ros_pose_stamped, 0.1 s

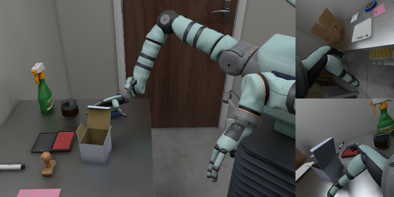R 445 -542 86, 72 61 -34, 65 -76 0, 81, tips 13 -31 89, 18 110 89, 3 111 91. L 465 -48 195, 0 0 -100, -100 0 0, 81, tips 13 10 103, 18 -89 104, 3 -89 105. Camera 950 167 687, -61 -60 -52, -69 72 -1
right_pose: {position: {x: 0.4446, y: -0.5418, z: 0.0864}, orientation: {x: -0.769, y: -0.282, z: -0.539, w: 0.197}}
right_gripper: {position: 0.0806}
right_thumb: {thumb_x: 0.0127, thumb_y: -0.0312, thumb_z: 0.0891}
right_index: {index_x: 0.0178, index_y: 0.1104, index_z: 0.0894}
right_middle: {middle_x: 0.0032, middle_y: 0.1106, middle_z: 0.0907}
left_pose: {position: {x: 0.4651, y: -0.0484, z: 0.1948}, orientation: {x: -0.708, y: 0.707, z: 0.001, w: 0.001}}
left_gripper: {position: 0.0806}
left_thumb: {thumb_x: 0.0127, thumb_y: 0.0103, thumb_z: 0.1033}
left_index: {index_x: 0.0178, index_y: -0.0890, index_z: 0.1043}
left_middle: {middle_x: 0.0034, middle_y: -0.0895, middle_z: 0.1053}

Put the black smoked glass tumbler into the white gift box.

right_pose: {position: {x: 0.4502, y: -0.5371, z: 0.0808}, orientation: {x: -0.769, y: -0.282, z: -0.539, w: 0.197}}
right_thumb: {thumb_x: 0.0126, thumb_y: -0.0313, thumb_z: 0.0889}
right_index: {index_x: 0.0178, index_y: 0.1103, index_z: 0.0894}
right_middle: {middle_x: 0.0033, middle_y: 0.1107, middle_z: 0.0906}
left_pose: {position: {x: 0.4655, y: -0.0480, z: 0.1932}, orientation: {x: -0.708, y: 0.707, z: 0.002, w: 0.000}}
